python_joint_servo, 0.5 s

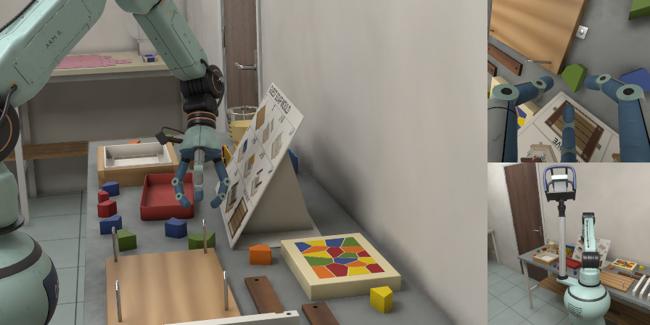R joints -34 40 98 -25 68 -26, 388 165 97, -16 -53 -83, 19 81 -55, 47, tips 0 -31 146, 28 16 147, -28 16 147. Torso joints 308. Base. Camera 134 -1356 586, 21 94 -26, 97 -23 -3
arm.servo_j([-0.597, 0.700, 1.705, -0.444, 1.180, -0.448])
arm.gripper.move(0.047)
arm.move_thumb(0.000, -0.031, 0.146)
arm.move_index(0.028, 0.016, 0.147)
arm.move_middle(-0.028, 0.016, 0.147)
torso.move(0.308)
base.move(0.000, 0.000, 0.000)

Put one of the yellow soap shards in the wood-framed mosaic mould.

arm.servo_j([-0.455, 0.496, 1.973, -0.317, 0.791, -1.389])
arm.move_index(0.027, 0.016, 0.147)
